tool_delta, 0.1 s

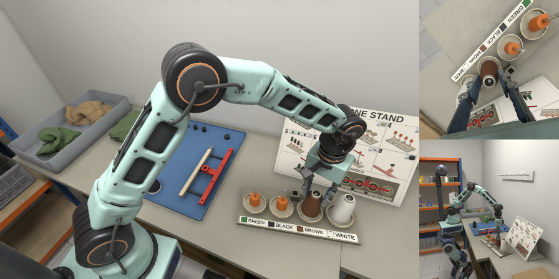R 254 625 383, 0 100 0, -73 0 69, 44. Base. Camera 757, -8 68 73, 99 11 0

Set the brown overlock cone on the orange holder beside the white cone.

R500500501500500500515 B500500500
